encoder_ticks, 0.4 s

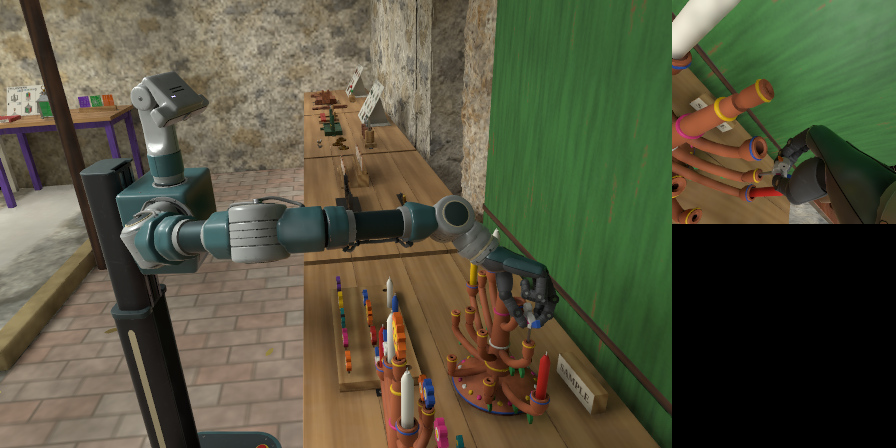R joints 110 35 -119 54 -105 48 -160, 790 -348 255, 17 -41 -90, 99 7 15, 9, tips 15 34 124, 23 58 125, 6 59 125, -10 43 56, -22 41 51. Torso joints 665. Base. Camera 525 -1064 759, -8 91 -40, 100 6 -6
3301,2443,692,2660,854,2589,226,9,15,34,124,23,58,125,6,59,125,-10,43,56,-22,41,51,665,0,0,2048

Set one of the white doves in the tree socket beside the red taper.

3294,2445,689,2665,846,2581,237,0,17,50,119,23,49,123,6,52,122,-10,43,56,-21,41,52,665,0,0,2048
